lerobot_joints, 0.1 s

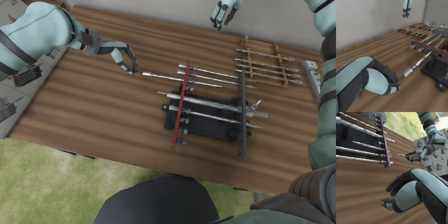R joints 95 68 -53 63 158 -127 -37, 603 -320 167, 11 -17 -98, -24 95 -19, 16, tips 12 25 104, 18 54 105, 3 54 105. L joints 85 47 -57 89 125 -66 38, 543 -13 79, -50 -40 -77, -70 71 9, 3, tips 13 -32 105, 17 -47 106, 3 -47 105. Torso joints 130. Base. Camera 214 -21 413, 42 -17 -89, -24 -97 7
{"right_j1.pos": 94.7, "right_j2.pos": 67.7, "right_j3.pos": -52.5, "right_j4.pos": 63.5, "right_j5.pos": 157.9, "right_j6.pos": -126.8, "right_j7.pos": -36.9, "right_grip.pos": 20, "right_thumb_x.pos": 12.2, "right_thumb_y.pos": 24.7, "right_thumb_z.pos": 104.0, "right_index_x.pos": 17.6, "right_index_y.pos": 53.6, "right_index_z.pos": 105.3, "right_middle_x.pos": 2.9, "right_middle_y.pos": 53.8, "right_middle_z.pos": 105.3, "left_j1.pos": 84.8, "left_j2.pos": 46.5, "left_j3.pos": -57.1, "left_j4.pos": 89.0, "left_j5.pos": 124.7, "left_j6.pos": -65.8, "left_j7.pos": 38.0, "left_grip.pos": 4, "left_thumb_x.pos": 12.8, "left_thumb_y.pos": -31.7, "left_thumb_z.pos": 104.7, "left_index_x.pos": 17.4, "left_index_y.pos": -47.0, "left_index_z.pos": 105.7, "left_middle_x.pos": 3.4, "left_middle_y.pos": -47.5, "left_middle_z.pos": 105.1, "t1.pos": 129.5, "forward.pos": 0.0, "left.pos": 0.0, "turn_left.pos": 0.0}

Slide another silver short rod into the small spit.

{"right_j1.pos": 94.7, "right_j2.pos": 67.7, "right_j3.pos": -52.5, "right_j4.pos": 63.5, "right_j5.pos": 157.9, "right_j6.pos": -126.8, "right_j7.pos": -36.9, "right_grip.pos": 21, "right_thumb_x.pos": 12.2, "right_thumb_y.pos": 24.5, "right_thumb_z.pos": 104.0, "right_index_x.pos": 17.6, "right_index_y.pos": 53.7, "right_index_z.pos": 105.3, "right_middle_x.pos": 3.0, "right_middle_y.pos": 53.9, "right_middle_z.pos": 105.3, "left_j1.pos": 84.5, "left_j2.pos": 45.4, "left_j3.pos": -57.8, "left_j4.pos": 89.4, "left_j5.pos": 122.7, "left_j6.pos": -64.4, "left_j7.pos": 38.8, "left_grip.pos": 4, "left_thumb_x.pos": 13.6, "left_thumb_y.pos": -31.7, "left_thumb_z.pos": 104.6, "left_index_x.pos": 17.4, "left_index_y.pos": -47.0, "left_index_z.pos": 105.7, "left_middle_x.pos": 3.3, "left_middle_y.pos": -46.8, "left_middle_z.pos": 105.5, "t1.pos": 129.6, "forward.pos": 0.0, "left.pos": 0.0, "turn_left.pos": 0.0}
